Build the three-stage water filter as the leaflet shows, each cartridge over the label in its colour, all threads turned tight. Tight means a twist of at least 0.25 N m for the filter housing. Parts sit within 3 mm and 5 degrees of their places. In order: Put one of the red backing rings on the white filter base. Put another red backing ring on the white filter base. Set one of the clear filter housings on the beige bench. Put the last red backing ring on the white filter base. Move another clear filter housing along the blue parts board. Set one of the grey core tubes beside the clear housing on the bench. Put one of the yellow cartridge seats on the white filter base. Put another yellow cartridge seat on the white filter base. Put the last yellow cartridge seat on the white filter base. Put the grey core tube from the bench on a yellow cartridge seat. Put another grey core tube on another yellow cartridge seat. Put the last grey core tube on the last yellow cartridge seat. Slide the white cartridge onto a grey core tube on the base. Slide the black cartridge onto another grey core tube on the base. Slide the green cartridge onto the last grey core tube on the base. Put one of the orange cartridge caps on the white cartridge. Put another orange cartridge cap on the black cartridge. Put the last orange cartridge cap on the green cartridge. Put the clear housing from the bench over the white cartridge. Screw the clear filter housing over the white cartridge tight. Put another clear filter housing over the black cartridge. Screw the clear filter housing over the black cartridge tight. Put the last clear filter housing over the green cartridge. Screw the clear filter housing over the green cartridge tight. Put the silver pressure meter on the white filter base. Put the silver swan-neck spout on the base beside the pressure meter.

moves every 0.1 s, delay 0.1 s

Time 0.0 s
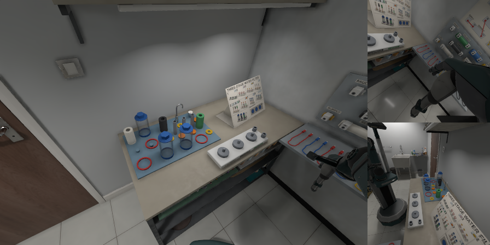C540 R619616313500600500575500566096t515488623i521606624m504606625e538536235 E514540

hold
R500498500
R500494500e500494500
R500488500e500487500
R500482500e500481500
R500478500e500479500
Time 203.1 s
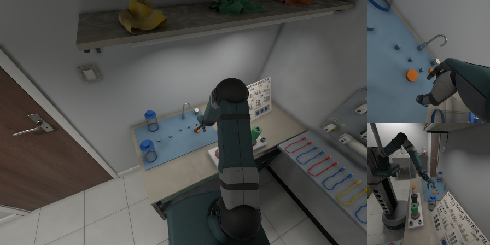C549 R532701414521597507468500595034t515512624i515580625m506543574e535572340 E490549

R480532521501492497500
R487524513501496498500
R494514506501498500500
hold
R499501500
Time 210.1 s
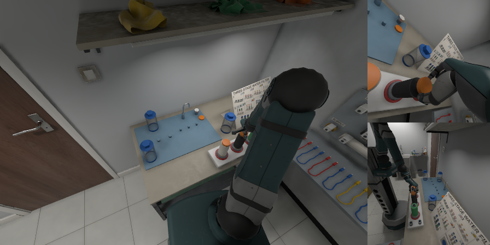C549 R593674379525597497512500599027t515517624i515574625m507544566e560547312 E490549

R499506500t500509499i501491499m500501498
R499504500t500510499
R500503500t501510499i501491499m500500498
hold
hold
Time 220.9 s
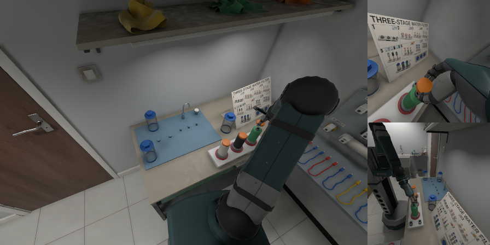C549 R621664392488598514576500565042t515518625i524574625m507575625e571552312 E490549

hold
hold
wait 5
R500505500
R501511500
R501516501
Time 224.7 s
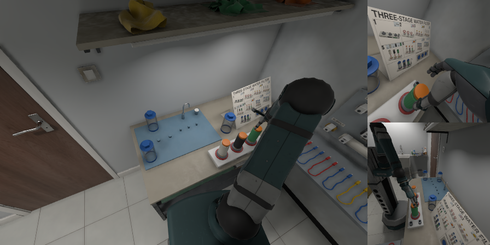C549 R617665396489599512571500570093t516493624i524601625m507601625e569553315 E490549

R462489536497484496500i500501500
R460492535497483496500
R459493535497483495500
R458494535497483495500
R458498534498484496500
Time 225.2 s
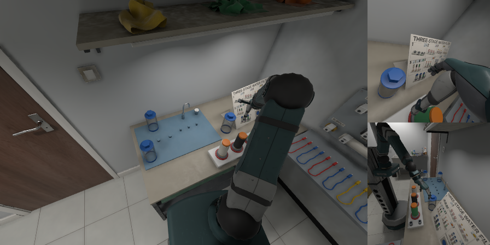C549 R598660414495600503547500588096t515491624i524603625m507603625e561555322 E490549

R465512528498487496500
R474528520499491497500
R486537511500495499500
R494538504
R498530500
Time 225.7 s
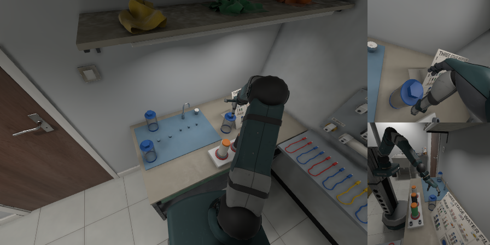C549 R585672424500600500530500595096t516491624i524603625m507603625e559565331 E490549

R499519500
R500508500
R500502500
hold
hold
hold
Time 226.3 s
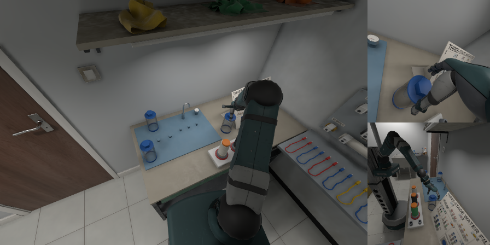C549 R585679425500600500531500595096t516491624i524603625m507603625e560567333 E490549

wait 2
R500504499
R500508499
R500511500
R500512500
R500512500
R500510500
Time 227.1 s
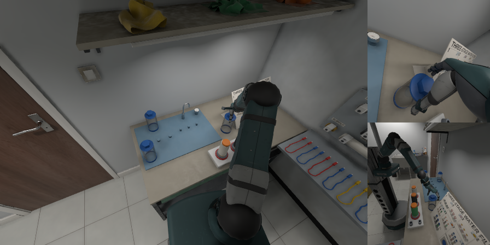C549 R585683424500600500531500595096t516491624i524603625m507603625e560570335 E490549

R500508500
R500506500
hold
hold
hold
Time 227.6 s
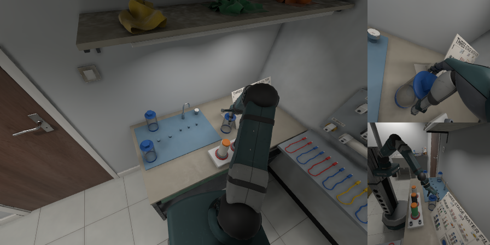C549 R585686425500600500531500595096t516491624i524603625m507603625e560572336 E490549

Rt500514501i500486501m500488500
hold
Rt499512500i500488500m500488500
Rt499499500i500495500m500488500
Rt500504500i499499500m500498500
Rt501519501i499493501m499494500
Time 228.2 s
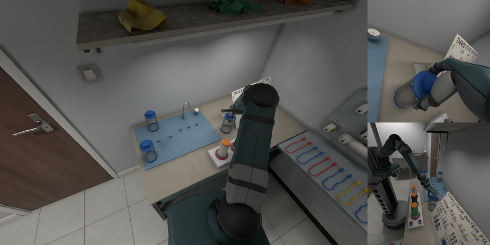C549 R585686425500600500531500595076t515498624i524590626m507589626e560572336 E490549

Rt502535498i499489500m499490498
Rt502536497i499485500m499486498
Ri499483499m500483497
Ri499482499
hold
Rm500483498
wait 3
R500497500e500497500
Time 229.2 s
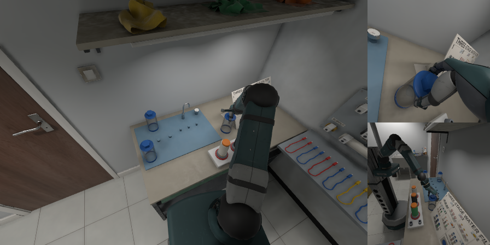C549 R585686425500600500531500595072t516504625i524590625m506591625e560572336 E490549

R500491500e500492500
R500485500e500485500
R500479499e500480500
R500474500e500476498
R500473500e499476498
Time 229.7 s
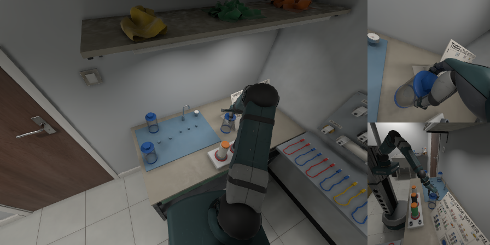C549 R585686424500600500531500595072t516504625i524590625m506591625e560571336 E490549

R500476500e500477499
R500477500e500477500
R500475500e500476499
R500477500e500478499
R500480499e500480500
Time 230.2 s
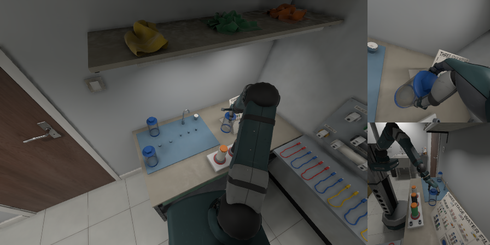C549 R585684425500600500531500595072t516504625i524591625m506591625e560571335 E490549

R500480500t500533496i498483500e500480500
R500480500e500480500
R500479500e500479500
R500479499e500478500
R500477500e500477500
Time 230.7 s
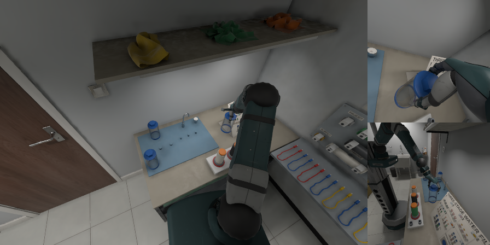C549 R585685424500600500531500595072t515504625i524591625m506591625e560571336 E490549

R500476500e500477499
R500477500e500478499
R500479499e500479500
R500480500e500479500
R500482500e501481501
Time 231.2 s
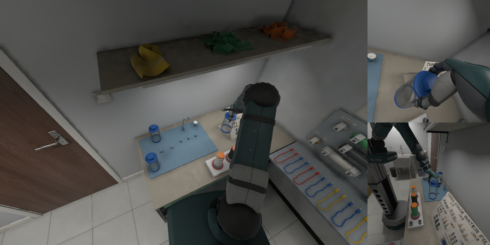C549 R585685424500600500531500595072t515504625i524591625m506591625e560571336 E490549

R500487500e501485502
R500493500
R500497500
hold
hold
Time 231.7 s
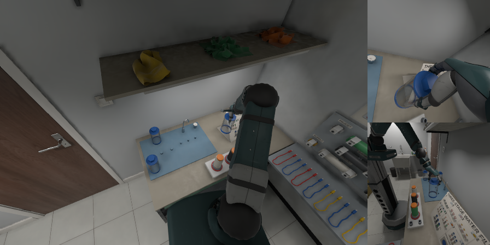C549 R585686424500600500531500595072t515504625i524591625m506591625e560572336 E490549

hold
R495497485
R490496469
R486495457
R484494453t502533497i498482500
R483495452
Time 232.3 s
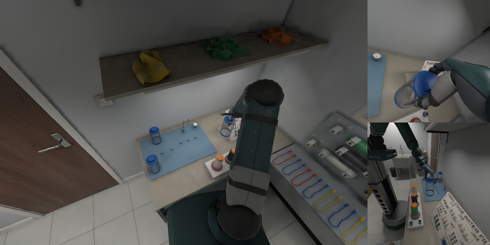C549 R580685411500600501531499595072t515504625i524591625m506591625e558562330 E490549

R483496452499499500500
R483496452
R484495452
R484495452
R484495453
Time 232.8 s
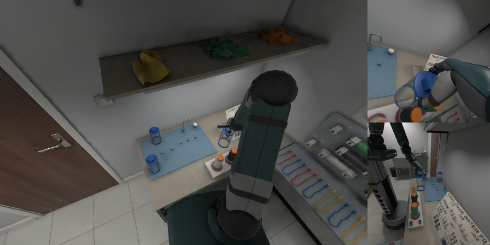C549 R572683386500600501530499595072t515504625i523591626m506591625e554550319 E490549

R485497457
R487500463
R491502474
R495503485
R498502494
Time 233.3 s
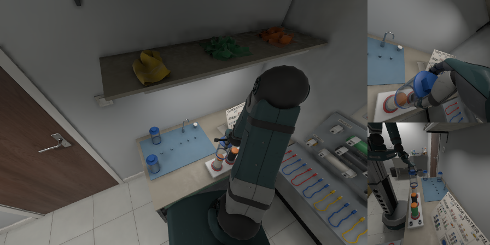C549 R565683367500600500530500595072t515503625i523590626m506591625e553546313 E490549

hold
hold
R500499500
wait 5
R499502500
R499506500500499500500
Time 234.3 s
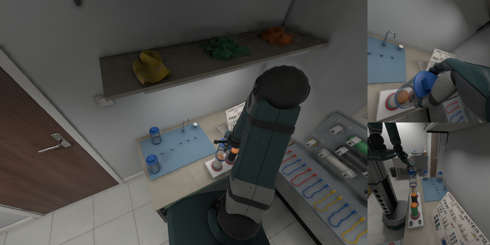C549 R565684366500600500530500596072t515504625i523590626m506591625e553546314 E490549

R499512501
R500519501
R500527500
R500534500
R500537500
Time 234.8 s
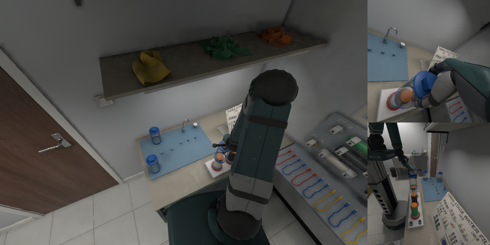C549 R564696367500600500529500596072t515504625i523590626m506591625e556556325 E490549

R500537500
R500537499
R501535499
R501526500
R500517500
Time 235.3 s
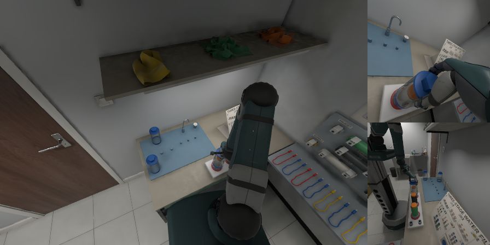C549 R565714366500600500529500596072t515504625i523590626m506591625e560573337 E490549

R500509499
R500504499t503533496
hold
hold
hold
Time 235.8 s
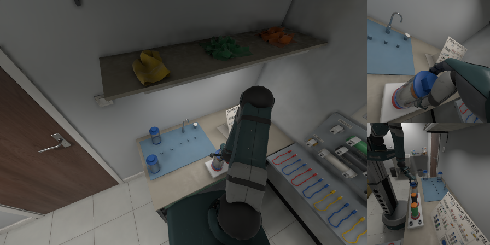C549 R565717366500600500529500596072t516504625i523591626m506591625e560576339 E490549

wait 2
R501504501
R501509502
R501510501
R500509500
R500505500501500500500
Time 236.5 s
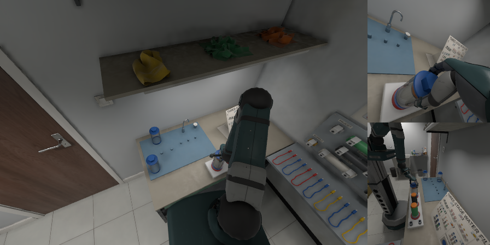C549 R565720367500600500529500596072t516504625i523591626m506591625e561580341 E490549

hold
Rt500535497i499484500m501486498
hold
hold
R501501502t500518500i499492500m500493499
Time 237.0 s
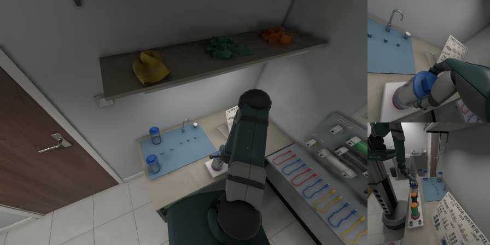C549 R565721367500600501529499596072t516502624i523589626m506589625e561581341 E490549

Rt501500500i499500500m499500500
Rt501498500i500502500m500502500
Rt500497500i500505500m500504500
R500501501t500492500i500511500m500512500
Rt500491499i500512499m500513500
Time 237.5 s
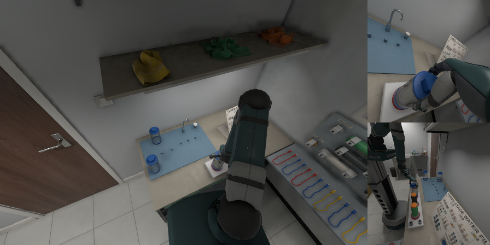C549 R565721367500600501529499596084t516496624i523595626m506594625e561581341 E490549

Rt500492498
Rt500498499
Rt499500500
hold
Rt500501501
hold
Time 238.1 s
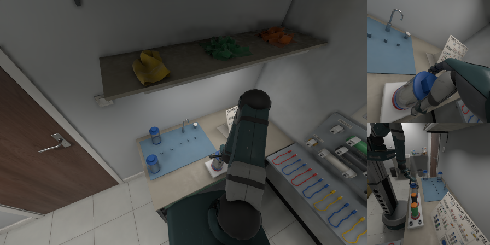C549 R565722367500600500529499596096t515490623i523603625m506604625e561581341 E490549

hold
Rt500501500
hold
hold
hold
R500488500
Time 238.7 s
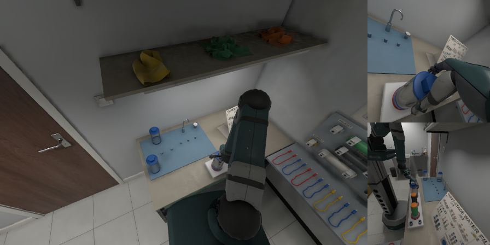C549 R565721367500600500529499596096t515491624i523603625m506604625e561581341 E490549

R500475500
R500470499
R500473499
R500481500
R500488500
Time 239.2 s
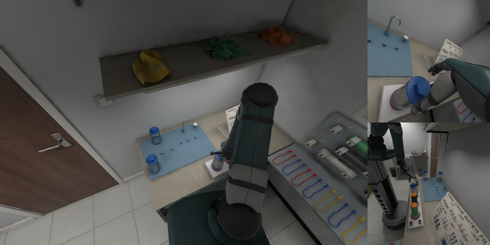C549 R565709367500600501529499596096t515491624i523603625m506604625e559568335 E490549

R500494500
hold
hold
hold
Rt505502501i501502500
Rt532522501i501514494m500508499
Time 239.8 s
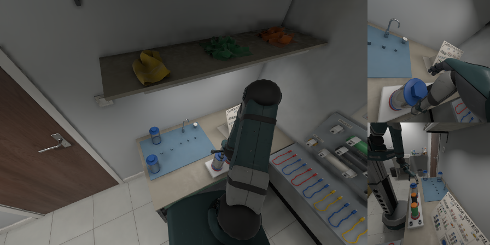C549 R565707367500600500529499596096t516491624i523604625m506604625e558567333 E490549

Rt556552489i502524488m500523496
Rt554579469i502531480m499539486
Rt520589453i502526479m498536483
Rt487570459m498526482
Rt480538477
